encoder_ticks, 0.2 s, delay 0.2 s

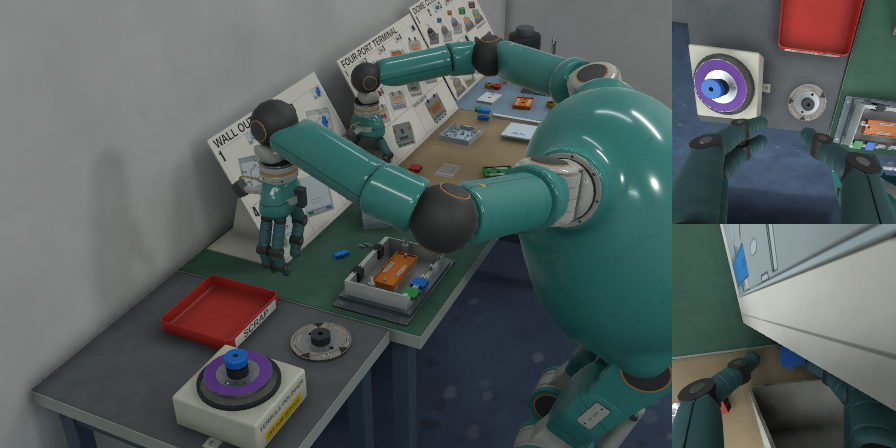R joints 97 59 -73 76 90 -85 47, 598 -248 17, 1 -1 -100, 99 -14 1, 50, tips 0 -35 146, 12 32 147, -12 32 147. L joints 112 105 -75 95 -72 103 -73, 427 477 222, 0 0 -100, 0 -100 0, 36, tips 0 27 146, 12 -26 147, -12 -26 147. Torso joints 425. Base. Camera -175 1494 955, 39 -78 -50, -91 -42 -5
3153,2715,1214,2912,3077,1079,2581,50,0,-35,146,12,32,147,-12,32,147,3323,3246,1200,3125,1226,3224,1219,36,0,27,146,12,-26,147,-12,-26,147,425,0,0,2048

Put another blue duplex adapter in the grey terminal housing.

3153,2715,1214,2912,3076,1080,2581,35,0,-27,146,12,23,147,-12,24,147,3324,3246,1200,3124,1226,3224,1219,36,0,27,146,12,-26,147,-12,-26,147,425,0,0,2048
